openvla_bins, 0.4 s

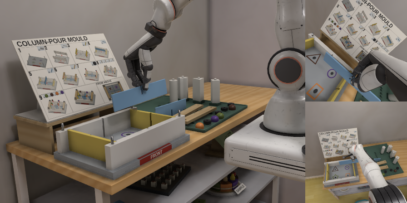R -38 -59 1263, 13 97 19, -84 1 54, 0, tips 21 55 177, 30 77 179, 6 76 177, -18 72 173, -39 74 155. Base. Camera 426, -4 -97 -23

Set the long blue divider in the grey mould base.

99 151 64 127 130 130 0 128 128 128 128 128 128 128 128 128 128 128 128 128 128 128 128 128 128
